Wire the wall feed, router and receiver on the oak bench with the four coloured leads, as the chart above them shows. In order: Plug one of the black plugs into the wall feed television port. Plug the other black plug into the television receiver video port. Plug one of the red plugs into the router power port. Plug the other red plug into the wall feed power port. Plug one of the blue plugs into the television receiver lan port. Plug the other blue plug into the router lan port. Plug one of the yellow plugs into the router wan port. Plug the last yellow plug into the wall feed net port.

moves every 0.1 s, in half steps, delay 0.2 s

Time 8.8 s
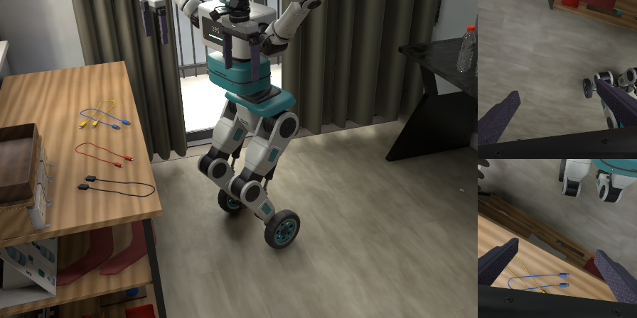C532 R402676780500600500561500421128e390622853 L491663644500600500439500579128e550612688

hold
B500500502
B500500507
B500500515
B500500523
L502500499 B500500530
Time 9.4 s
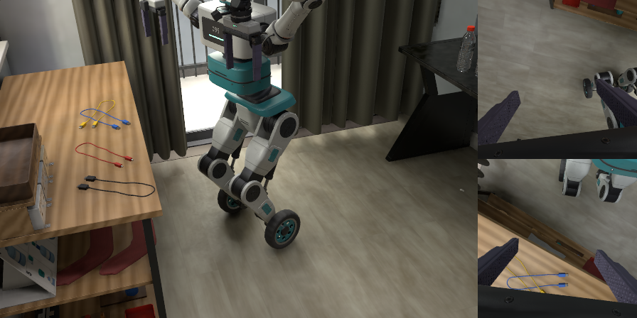C532 R402677779500600500562500422128e389622852 L493663644500600500438500578128e550612689

B500500536
B500500543
R501500497 B500500549
L503500501 B500500555
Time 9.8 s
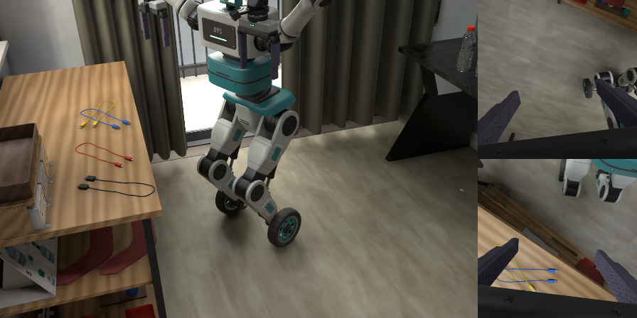C532 R404677770500600500570500428128e384622843 L507663645500600500431500572128e559612694

B500500561
B500500566
B500500570
B500500573
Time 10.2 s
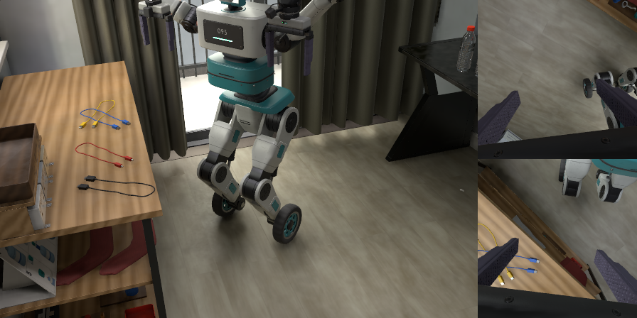C532 R409677754500600500581500441128e377622824 L533663649500600500419500559128e574612706

B500500577
B500500580
B500500581
B500500582
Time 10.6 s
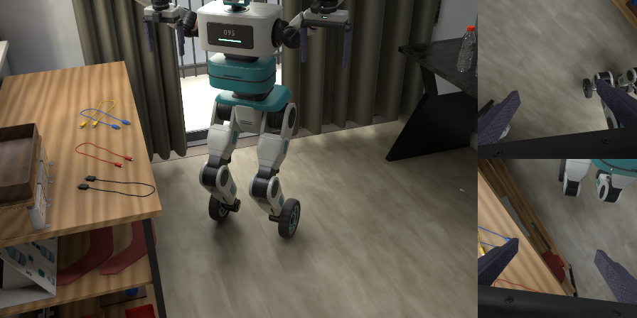C532 R419677736500600500592500461128e372622797 L564663662500600500408500539128e591613726

L501500502 B500500583
B500500583
B500500583
B500500581
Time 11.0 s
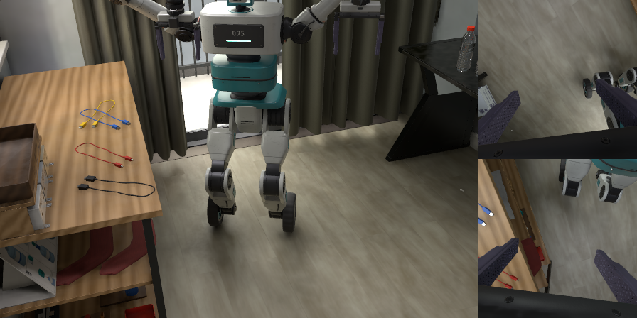C532 R435677718500600500599500486128e375622766 L594663683500600500401500514128e604613752

B500500579
B500500576
B500500572
B500500568
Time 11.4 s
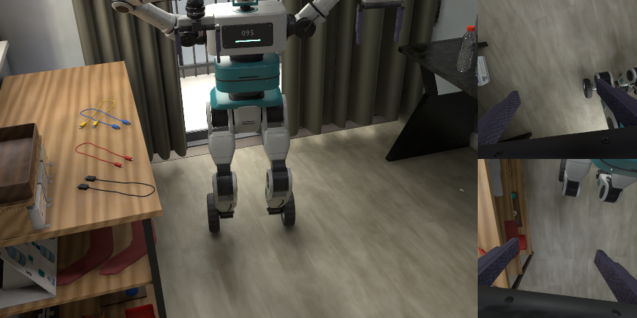C532 R454677706500600500599500510128e384622737 L617663711500600500401500490128e610613780

L499500498 B500500564
B500500559
B500500554
B500500548
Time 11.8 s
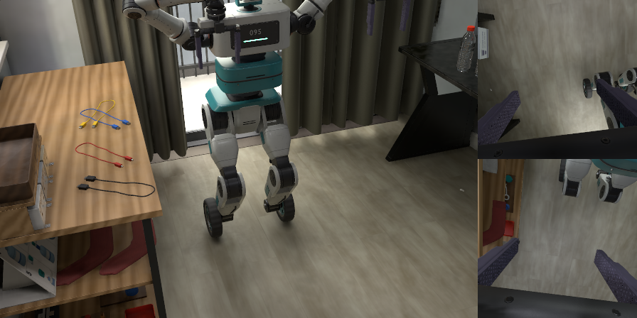C532 R472676700500600500595500530128e398622715 L630663737500600500405500470128e610613805

B500500541
B500500534
L499500498 B500500527
R498500501 B500500520
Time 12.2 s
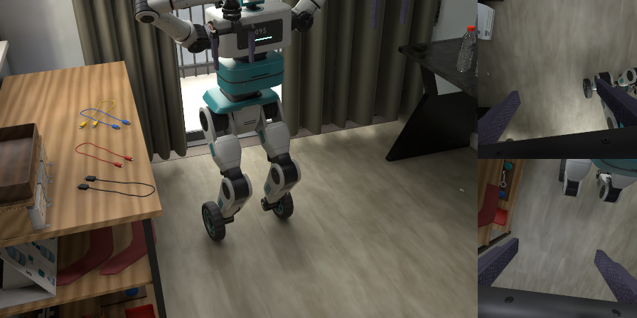C532 R485676697500600500590500543128e410622701 L636663756500600500410500457128e606613821

B500500513
R497500499 L499500498
B503500497
B508500489
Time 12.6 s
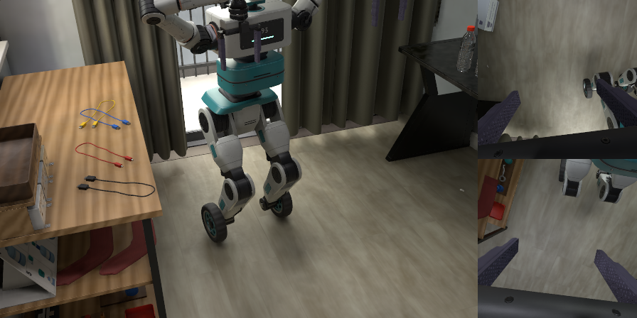C532 R490676697500600500588500548128e416622696 L638663764500600500412500452128e604612829

L501500497 B514500482
B520500474
L501500497 B526499466
B531498459
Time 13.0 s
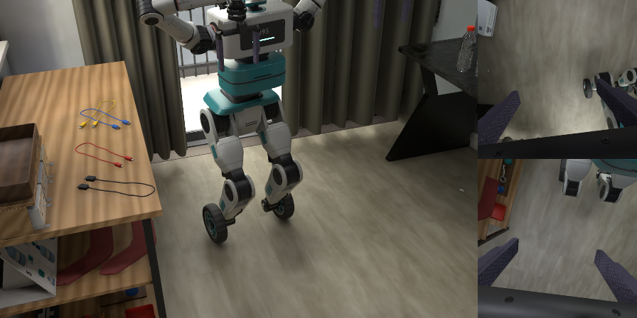C532 R488676693500600500590500543128e414622695 L639663751500600500410500457128e608612818

B536498452
L499500498 B541498446
B546498440
R497500499 B550497434
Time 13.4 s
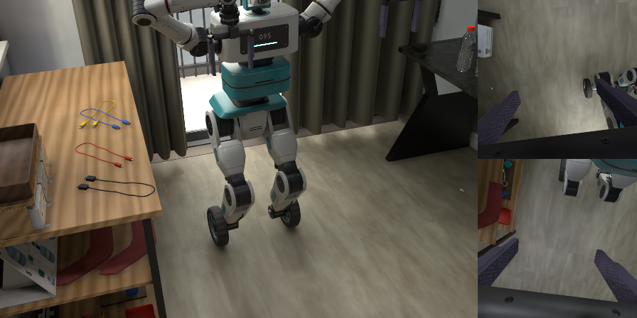C532 R481676682500600500595500532128e409622694 L639663722500600500405500468128e615612796

L498500496 B553497430
B556496426
B558496423
B560495420
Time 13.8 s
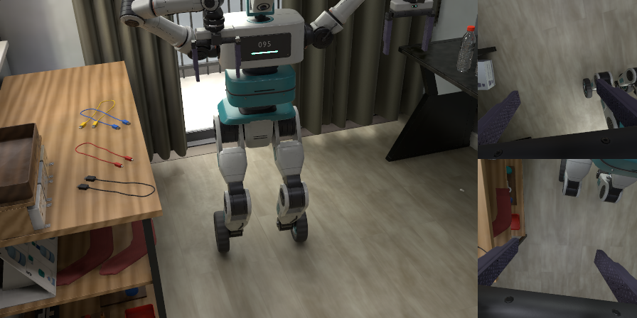C532 R468676667500600500599500512128e400623693 L630663673500600500401500488128e622612752

B561495419
B562495418
B562496418
B561496418
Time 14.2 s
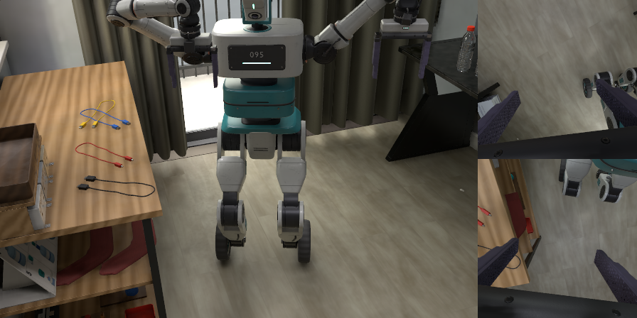C532 R446676651500600500599500485128e387623695 L604663613500600500401500515128e616612685

B560495420
B559495422
B557496425
B553497429
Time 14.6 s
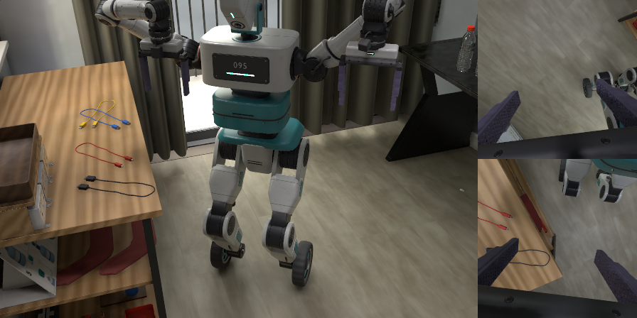C532 R426676643500600500593500464128e379623698 L572663572500600500407500536128e602612645

B550497433
R501500502 B546497438
B542498444
B538498450
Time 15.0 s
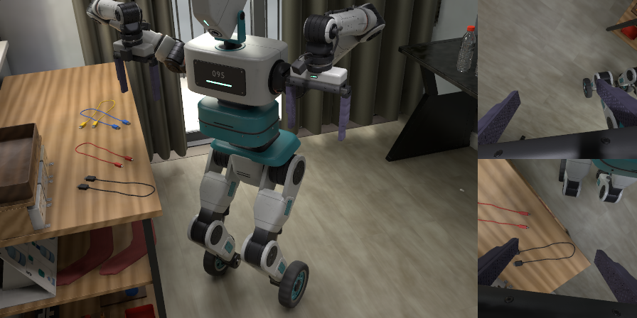C532 R403676639500600500582500443128e369623705 L528663536500600500418500557128e571612595

L503500501 B533499457
R500500500 B527499464
L503500501 B521500472
B516500479
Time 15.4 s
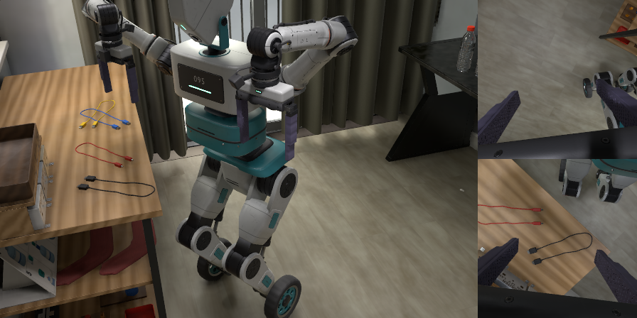C532 R391677639500600500574500433128e366623709 L502663521501600500426500567128e554612577

B510500487
R502500499 L503500501
hold
hold
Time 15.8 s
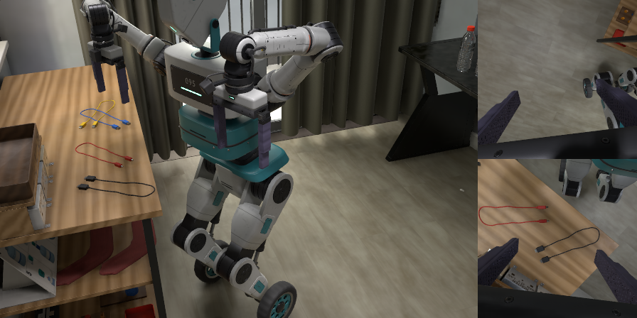C532 R385677640500600500571500429128e364623711 L490663516500600500430500571128e543612567

hold
hold
hold
hold
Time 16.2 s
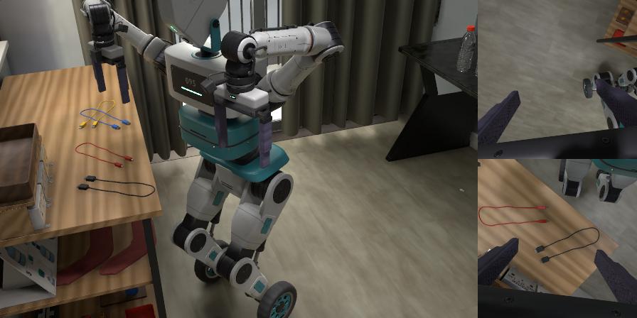C532 R386677640500600500571500429128e364622711 L491663516500600500429500571128e543612567

R488524491496512505491
R476548481491524509477
R465568473488534516500
R458580468487540518463e495504491
R457584467488540520500
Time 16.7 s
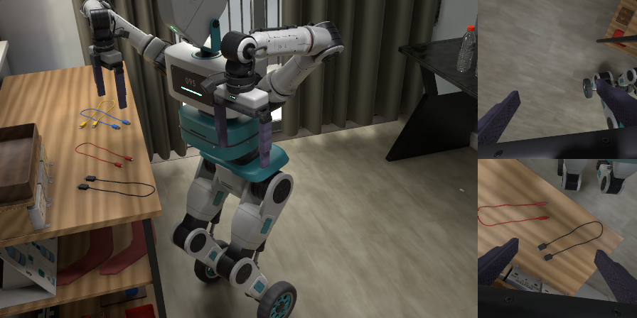C532 R383682638496600497564500423128e363624711 L491663516500600500429500571128e543612567

R457584467489542522468
R456584465490542524500
R456586465491542525486e500490425
R456586465493542524500e504492407
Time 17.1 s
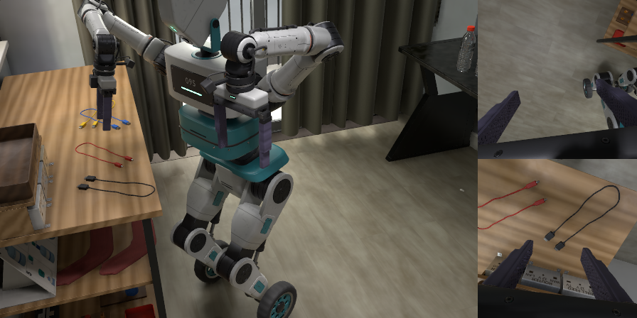C532 R374700631480598493538501407077e362624706 L491663516500600500429500571128e543612567

R456584465495542523489e498510396
R457582467498540522500e494532392
R460582467500538521495e488556397
R464578472500532516500e488564415
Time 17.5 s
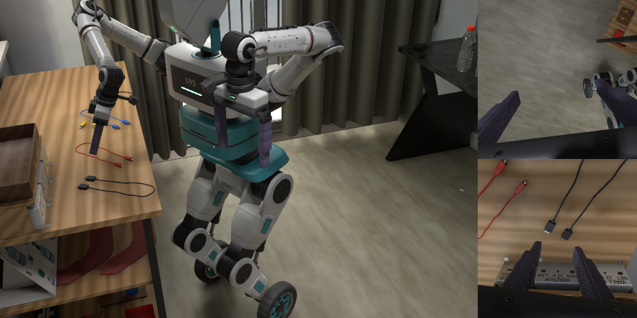C532 R364718623461592498506501400052e361624686 L491663516500600500429500571128e543612567

R469570476499526512500e489566438
R476554481498520505500e487558464
R484538488499512503500e490542481
R492520493
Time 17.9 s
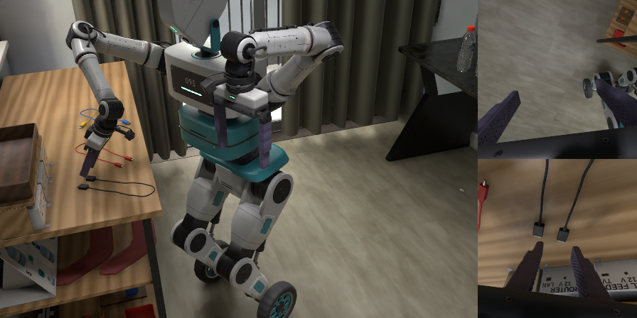C532 R356735617451587510481501402047e359637667 L491663516500600500429500571128e543612567

hold
hold
hold
R490516503499500498489
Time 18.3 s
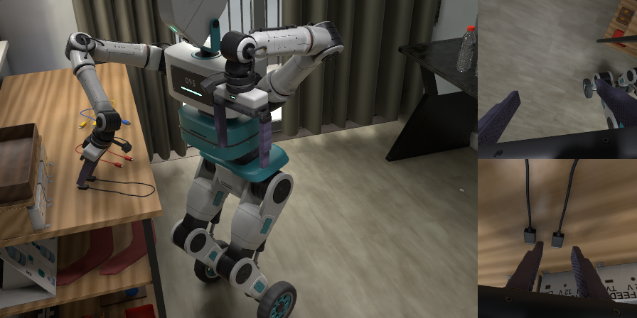C532 R354741615451586512476500403047e358643664 L491663516500600500429500571128e543612567

R484534504499502498488e486530508
R488538504
R495530503
R500516500
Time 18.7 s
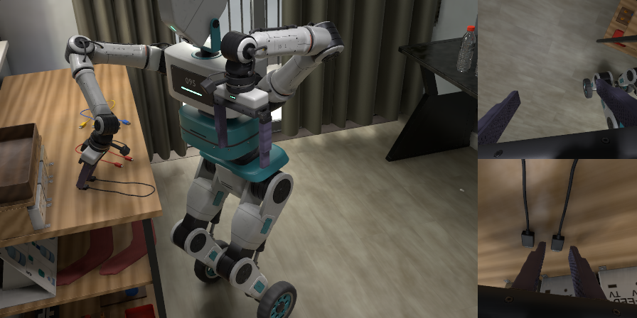C532 R352746616452587512475500403035e356647665 L491663516500600500429500571128e543612567

hold
hold
R500500500500500500465
hold
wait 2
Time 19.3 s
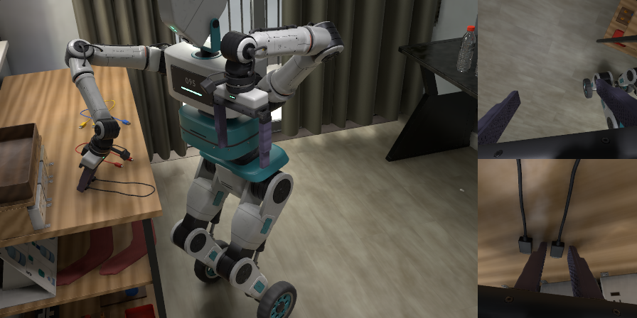C532 R352748616452587512475500403035e356649664 L491663516500600500429500571128e543612567

hold
hold
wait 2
R498472496500498500500
R497442490500496500500
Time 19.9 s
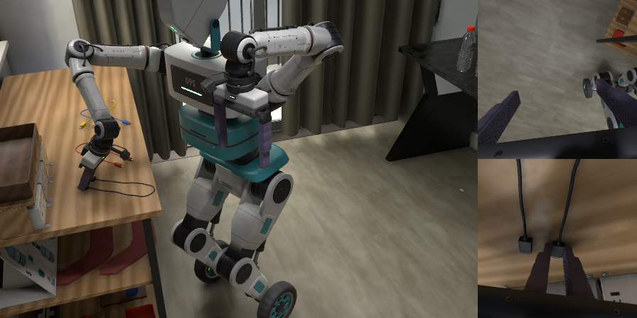C532 R352748616452587512475500403020e356649664 L491663516500600500429500571128e543612567

R496426475500488500500
R493428458500474500500
R485454438500458500500
R475490425500446500500
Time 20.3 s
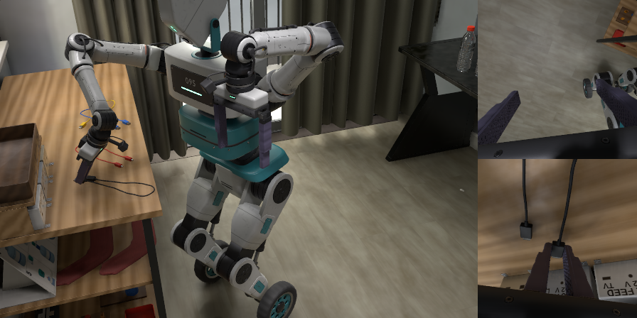C532 R351738613451587509480499402020e357643667 L491663516500600500429500571128e543612567

R466518434500450500500
R459532454498462501500
R461532474498476501500
R470526487498488501500
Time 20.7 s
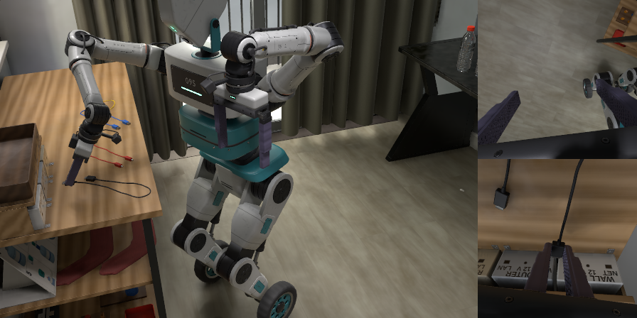C532 R346734599451587493514500401020e357643668 L491663516500600500429500571128e543612567

R484516495500494500500
R495506498500498500500
hold
hold
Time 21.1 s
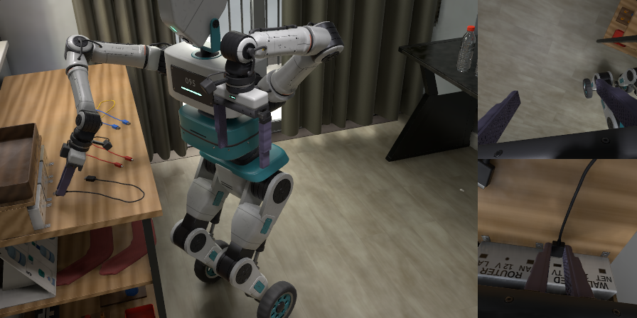C532 R340739595452587487527500404020e355647669 L491663516500600500429500571128e543612567

R486500492
R474502485
R471502484
R472500486
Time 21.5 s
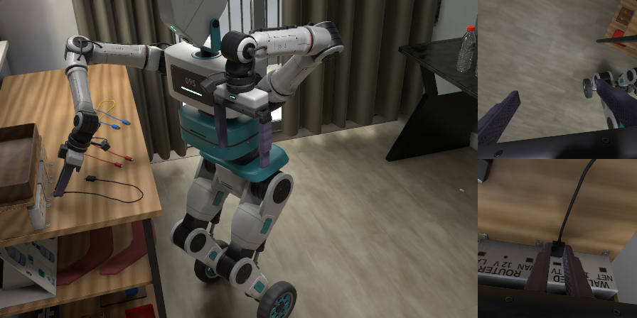C532 R338739594452587487526500404020e355647669 L491663516500600500429500571128e543612567

R475500491
R479500495e502496499
R478500496499500503500
R474500494
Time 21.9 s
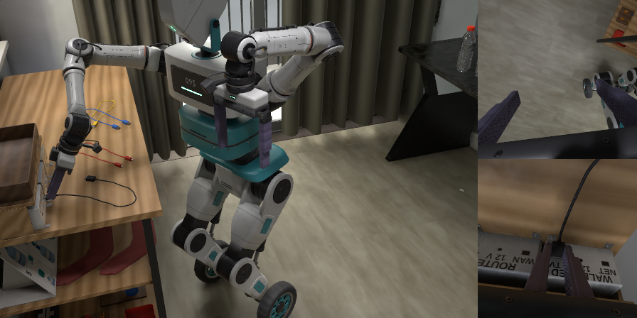C532 R333740592453587487527500404020e355649668 L491663516500600500429500571128e543612567

R477500495
hold
R493500499
R501500502
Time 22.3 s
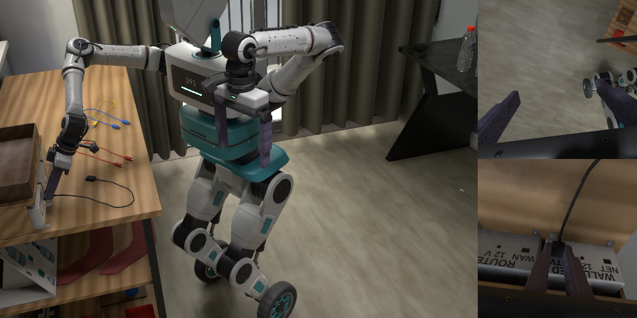C532 R331740591453587487527500404020e355648667 L491663516500600500429500571128e543612567

R503498501
hold
hold
R503498501500500500515
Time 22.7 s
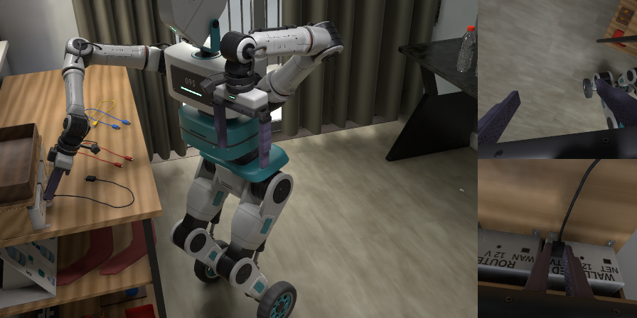C532 R331740591452587487527500404020e355648667 L491663516500600500429500571128e543612567

hold
hold
hold
R509488504
R523466508
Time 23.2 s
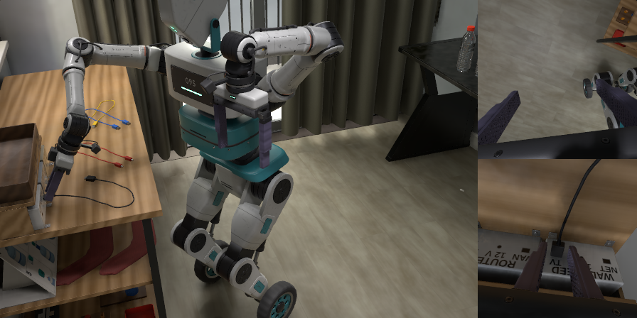C532 R332739591452587486527500404035e355648667 L491663516500600500429500571128e543612567

R537450518500504500500
R550450537500512500500
R555466559500522500506
R553490581502532499500
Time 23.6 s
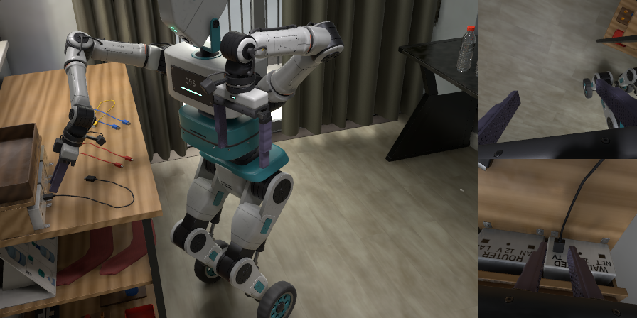C532 R338732595451586487525500403035e356644669 L491663516500600500429500571128e543612567

R551506593502540499510
R550514596502542499500e500488513
R546524589502540499512e500496504
R540540578502536499500e497510495
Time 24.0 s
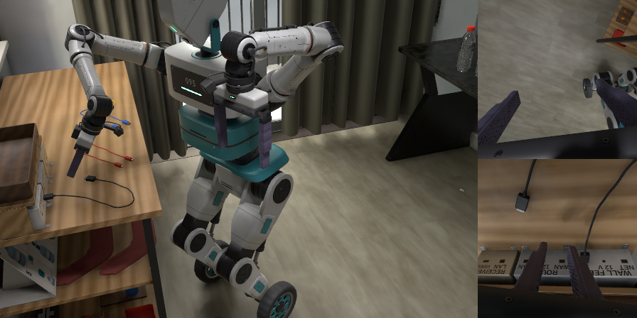C532 R349730612450586499500499400043e356639674 L491663516500600500429500571128e543612567

R531546558502530499500
R519542535502520499500
R509530516500510500500
hold
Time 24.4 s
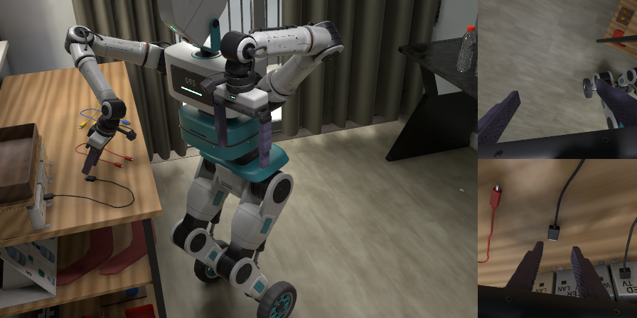C532 R357738627451587512476500403047e355640674 L491663516500600500429500571128e543612567

hold
R500500500
hold
R495510503502500499489
R487528505502498499500
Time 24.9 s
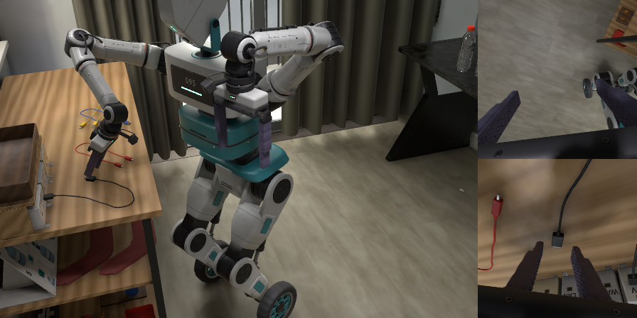C532 R358740628451587513474499404047e355642673 L491663516500600500429500571128e543612567

R485538506500496500500e488532507
R492534502e486540508
R497524499e490530503
hold
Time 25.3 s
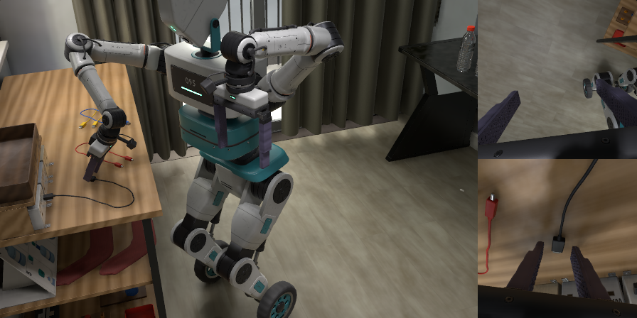C532 R355747629452587512475500403036e353648673 L491663516500600500429500571128e543612567

R500502500
hold
R500500500500500500464
R500500500
hold
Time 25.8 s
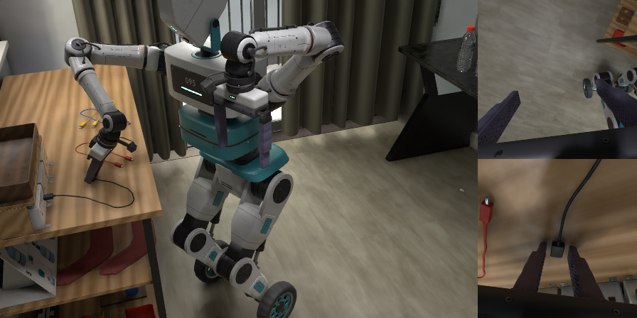C532 R355748629451587512475500403036e352650673 L491663516500600500429500571128e543612567

hold
hold
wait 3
R495468507
R488438516500498500500
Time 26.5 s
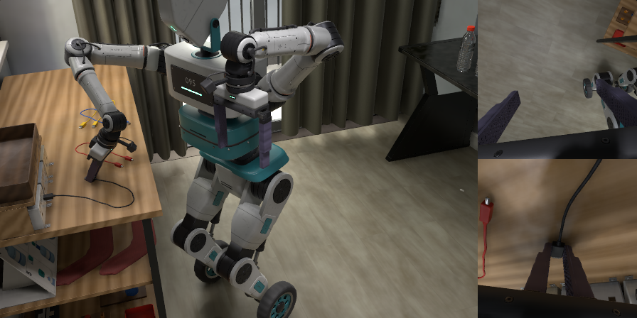C532 R355749629452587512475500403020e352650673 L491663516500600500429500571128e543612567

R474426532500490500500
R458432552502482499500e492480616
R441456571502474499500e492514652
R431482583500466500500
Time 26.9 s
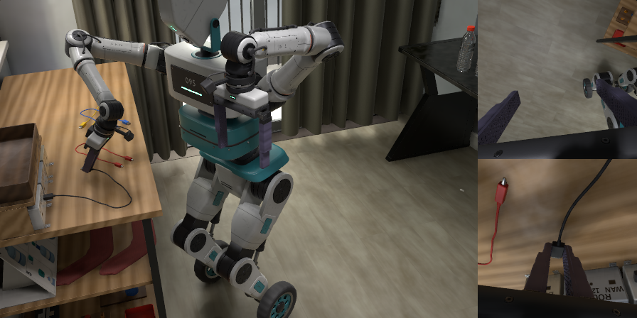C532 R352738632451587510479500402020e352644683 L491663516500600500429500571128e543612567

R428500585501462502500
R428508578501462502500
R429522559501468502500
R433532536501474502500e536564574
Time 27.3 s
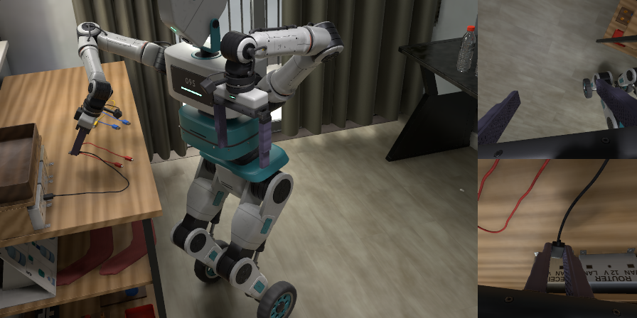C532 R338732649451587498503499400020e353651720 L491663516500600500429500571128e543612567

R446532513501480502500e518540533
R463528499501488502500e503518505
R482516496
R494504497500498500500
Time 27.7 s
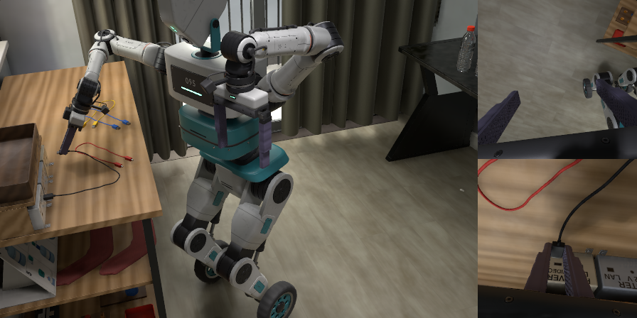C532 R324738658452587488524500403020e361664739 L491663516500600500429500571128e543612567

hold
hold
R489500492
R477500483
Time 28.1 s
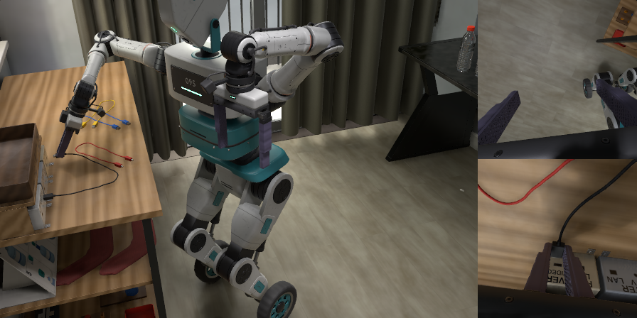C532 R321740657452587487526500404020e361665739 L491663516500600500429500571128e543612567

R475500484
R478500489
R480500493
R481500494498500501500
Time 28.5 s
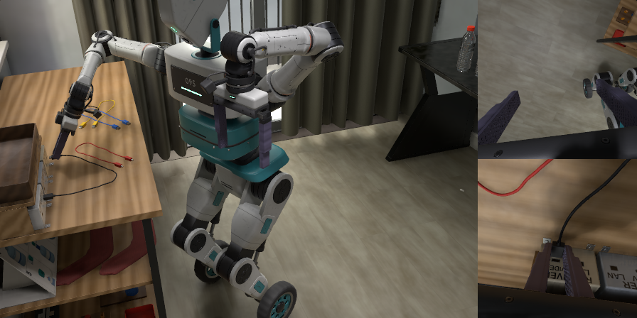C532 R317740654452587487526500403020e358663735 L491663516500600500429500571128e543612567

R479500495
R477500495499500503500
R478500496
R487500498
